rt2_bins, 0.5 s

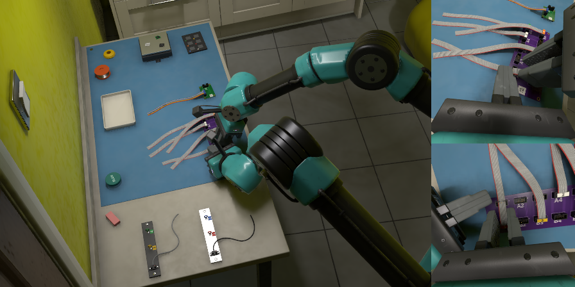R 779 18 40, 20 31 -93, 85 -53 0, 16. L 775 65 26, 86 -27 -43, -30 -95 0, 0. Camera 83 719 1247, 45 -44 -78, -76 -64 -8

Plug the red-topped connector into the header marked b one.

0 128 128 122 127 128 126 255 128 128 128 128 128 128 254
